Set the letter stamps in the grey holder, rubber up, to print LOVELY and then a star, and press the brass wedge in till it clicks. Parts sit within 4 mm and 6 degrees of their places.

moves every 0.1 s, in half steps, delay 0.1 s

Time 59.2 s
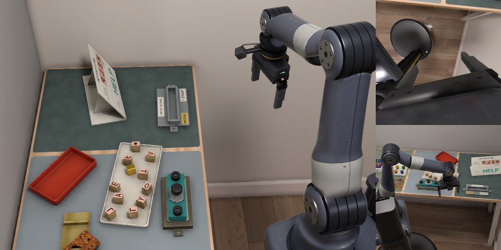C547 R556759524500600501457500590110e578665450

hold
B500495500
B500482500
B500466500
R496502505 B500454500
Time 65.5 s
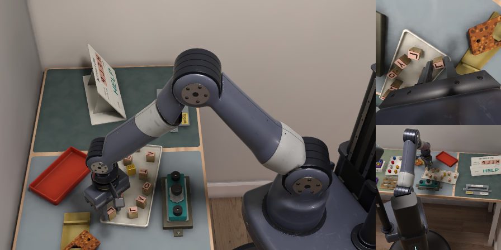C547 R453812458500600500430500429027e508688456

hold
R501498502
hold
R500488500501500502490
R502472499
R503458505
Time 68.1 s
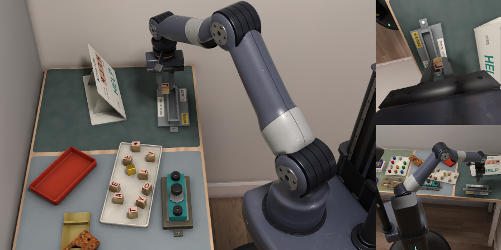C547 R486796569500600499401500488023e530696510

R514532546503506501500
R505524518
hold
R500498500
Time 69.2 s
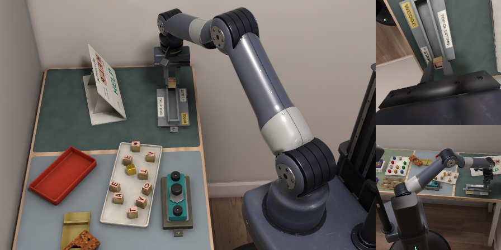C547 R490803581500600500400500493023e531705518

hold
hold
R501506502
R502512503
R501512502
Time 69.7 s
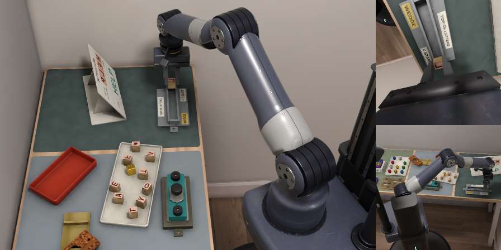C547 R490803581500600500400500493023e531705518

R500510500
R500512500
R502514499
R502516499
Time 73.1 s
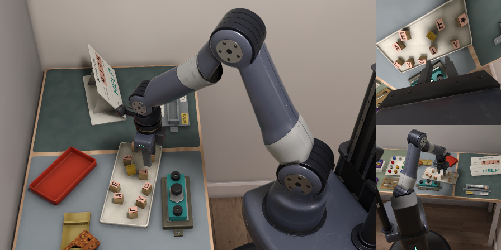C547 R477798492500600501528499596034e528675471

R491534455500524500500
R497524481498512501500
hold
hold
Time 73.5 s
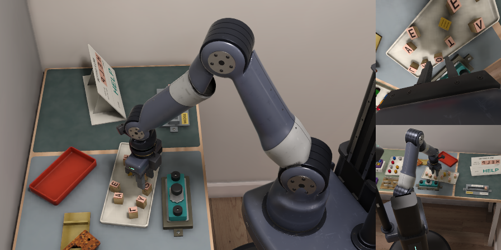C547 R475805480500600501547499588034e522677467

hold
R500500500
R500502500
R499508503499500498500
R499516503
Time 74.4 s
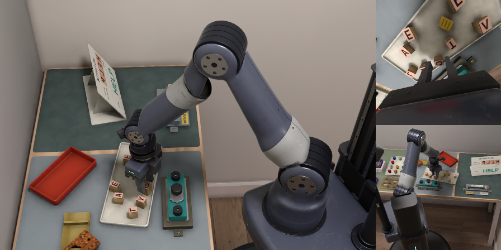C547 R475810480501600500548500588034e519680468

hold
hold
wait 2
R503500501
R504500502
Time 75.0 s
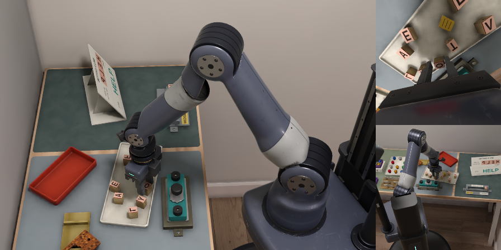C547 R475811480500600500548500588034e518681468

hold
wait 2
R500500500500500500482
hold
hold
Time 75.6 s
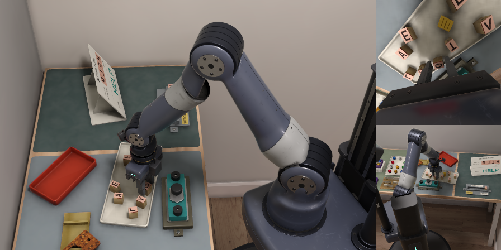C547 R475812481500600500548500588033e518681469

hold
hold
hold
R502490499500500500490
R502474499
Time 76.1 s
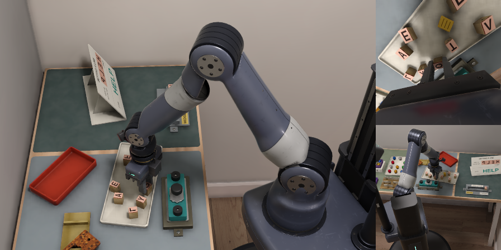C547 R475811481501600500548500588023e518681469

R503456505
R502444513500496500500
R506442537500486500500
R513450573500474500500
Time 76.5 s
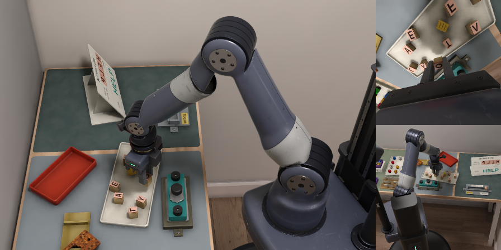C547 R475801483500600500545500589023e524677468

R517458604498458501500
R520470619500440500500
R520478626501424502500
R520484626501412502500
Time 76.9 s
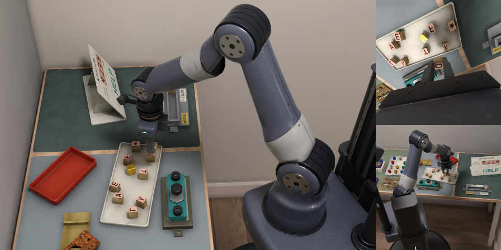C547 R479793506500600499510501600023e530675475

R521490628503404501500
R521494628503398501500
R522500625500398500500
R520504626500398500500
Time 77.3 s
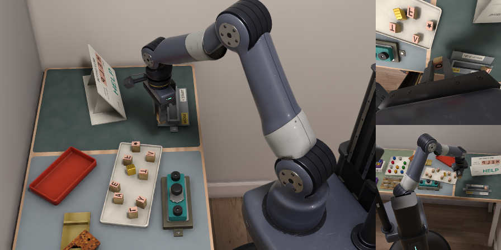C547 R484791534500600500441500581023e532679488

R520508626503402501500
R522512625503410501500
R519520617501424502500
R517530607501438502500
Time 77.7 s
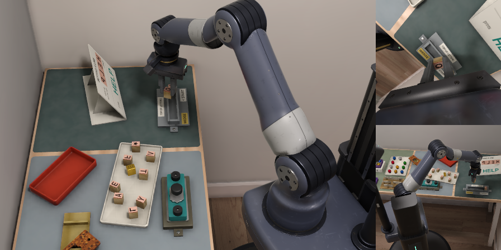C547 R488793562500600500403500524023e532688503

R512534579501456502500
R508532543503472501500
R502524518503484501500
R501510504
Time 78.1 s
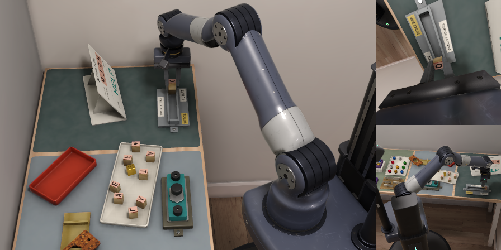C547 R491801576500600500400500494023e532700515

hold
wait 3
R499498496
hold
hold
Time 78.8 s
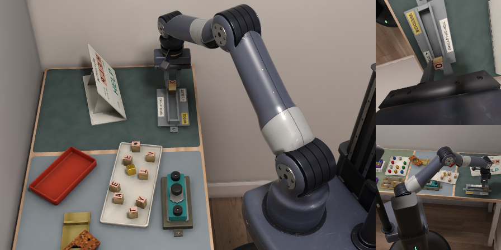C547 R491801577500600501400500493023e531701515

hold
R499504498
R499512498
R502518499
R502520499
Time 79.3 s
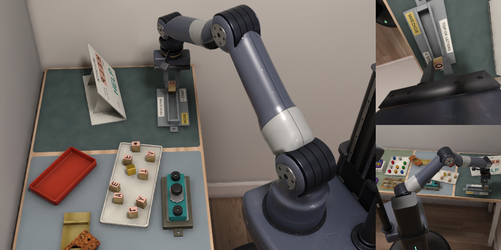C547 R490803577500600501400500493023e531701516

R500518500503500501500
R500516500
R502516499
R500516500
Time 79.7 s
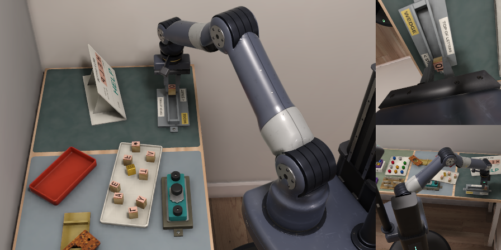C547 R490807577500600502400500493023e530703517

R500514500
R500508500
R502504499
hold
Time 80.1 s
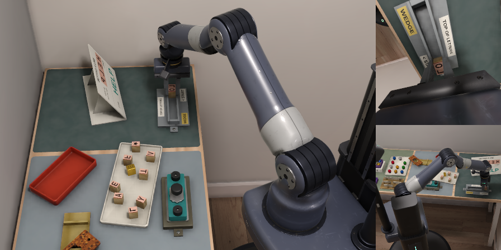C547 R490810577500600502400500493023e530705518

hold
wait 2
R501498497500500500511
hold
hold
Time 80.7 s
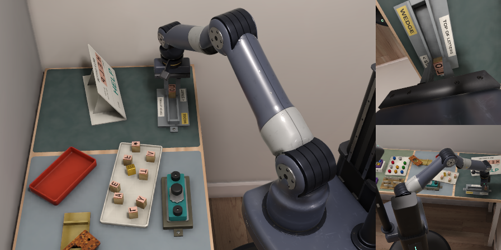C547 R490810577500600502400500493026e530705518

hold
R500490500
R500476500
R497460485
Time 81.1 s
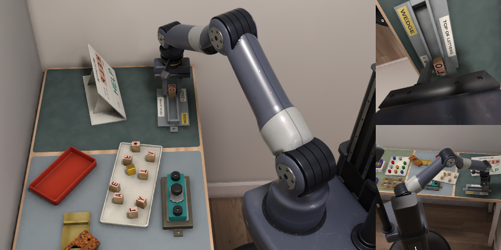C547 R490810577500600502400500493034e530705518

R494448463500502500500
R487448434500504500500
R480456407500506500500
R478468389499508498500
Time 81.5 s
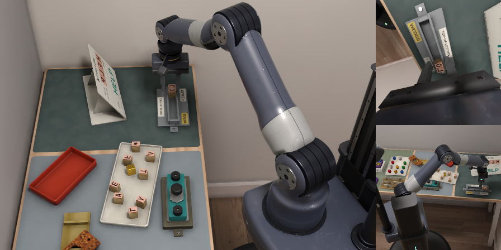C547 R489800569500600502400500495034e531696511

R477478380497510499500
R477488380498512501500
R476494379498512501500
R475502381499512498500
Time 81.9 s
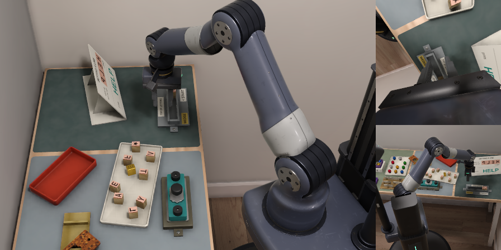C547 R484795544500600501400500502034e530684496

R475512381499512498500
R478522389497510499500
R482532406498508501500
R487536431498506501500
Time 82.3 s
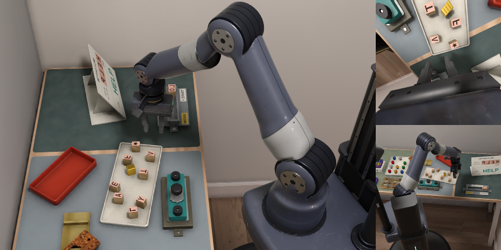C547 R478798519500600501401500511034e527680484

R493534464
R497526485500502500500
R499510496500502500500
hold
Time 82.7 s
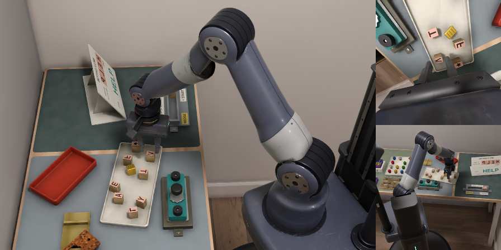C547 R476805509500600501401500514034e523681482

hold
hold
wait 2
R501500502
hold
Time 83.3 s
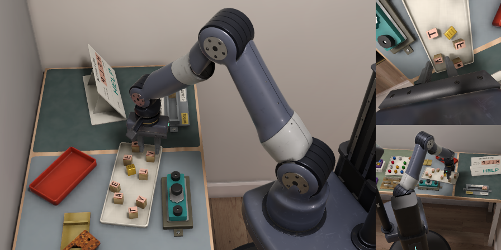C547 R476805509500600500401500514034e523682482

hold
hold
R503508501500498500500
R504518499
R503524498
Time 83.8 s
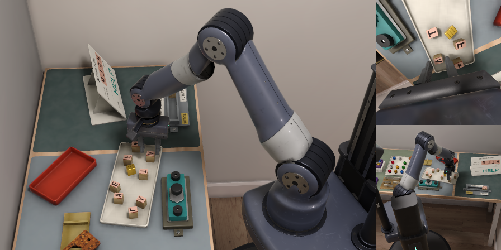C547 R476806509500600500401500514034e523682482

R502524499
R500518500
R500512500
R500504500
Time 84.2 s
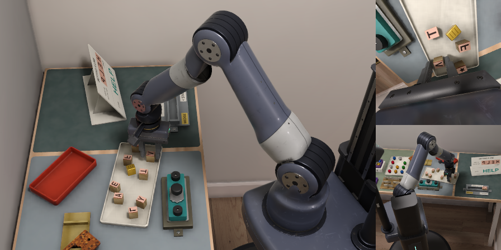C547 R476811509500600500401500513034e520685484

hold
hold
R502498499500500500482
hold
hold
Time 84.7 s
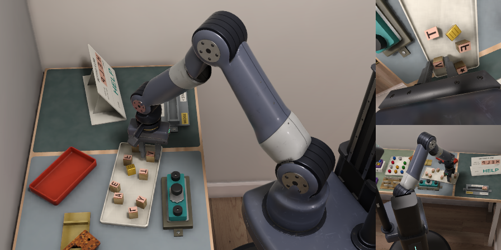C547 R477811509500600500401500513027e520685484

R500500500
hold
hold
R502492499500500500490
R502476499
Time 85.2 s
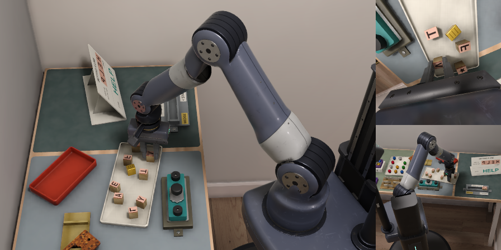C547 R476811509500600500401500513023e520685484

R502458503
R502442511
R508436533500498500500
R517442568500494500500
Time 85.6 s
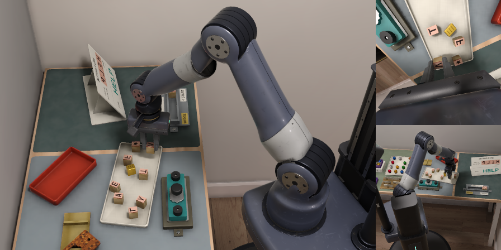C547 R477801511500600500401500513023e524681482

R523454598500492500500
R525468611500492500500
R528480616500490500500
R529488621500488500500
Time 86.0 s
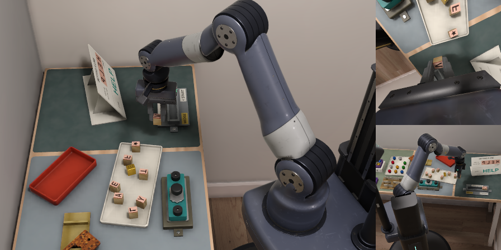C547 R482792533500600500400500507023e531680488

R529498621500488500500
R526510617503488501500
R525520611503488501500
R523532598503490501500
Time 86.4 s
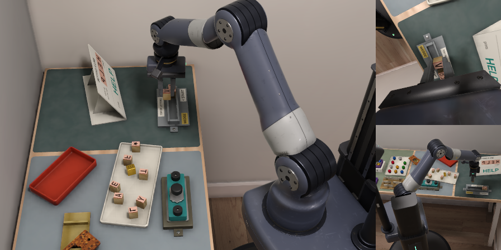C547 R488793559500600500400500498023e532687502

R517538568502494499500
R509536538500496500500
R502524513
R501510502
